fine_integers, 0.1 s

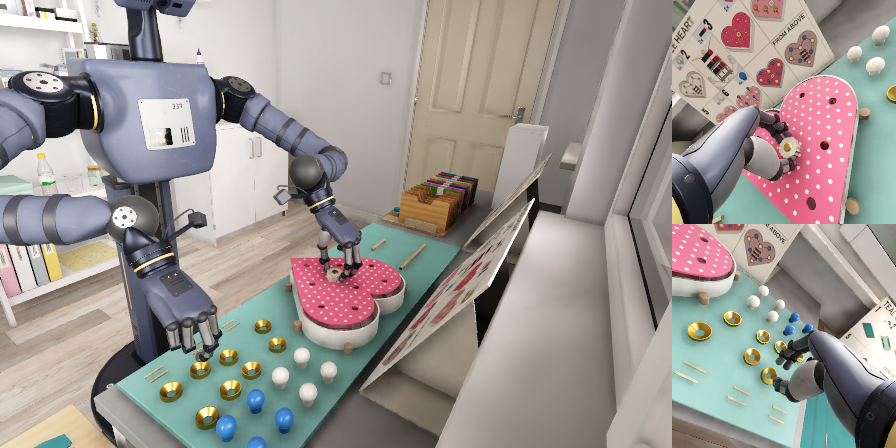R 563 -210 67, 0 0 -100, 99 13 0, 18, tips 15 31 124, 23 64 126, 7 63 125, -10 40 66, -21 40 59. L 577 109 84, -4 -1 -100, -99 -15 4, 27, tips 15 -25 124, 24 -68 125, 7 -67 125, -10 -43 56, -22 -42 50. Base. Camera 1021 -438 489, -59 71 -39, 76 65 6
56259,-21027,6683,20658,23623,-31,1793,1471,3051,12389,2347,6377,12579,675,6312,12487,-963,4016,6577,-2100,3959,5909,57742,10927,8398,23563,-20286,-424,2733,1518,-2512,12422,2446,-6815,12536,659,-6675,12499,-1038,-4278,5577,-2203,-4183,5043,0,0,0

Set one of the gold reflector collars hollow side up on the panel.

56287,-21054,6652,20662,23628,-31,1788,1467,3062,12389,2345,6383,12578,677,6305,12490,-968,4024,6533,-2162,3952,5859,58175,10768,8085,23327,-20083,-803,1249,1823,-5304,11515,2186,-5328,12035,603,-5385,11987,-1060,-4305,5570,-2162,-4183,5032,-1,-1,0
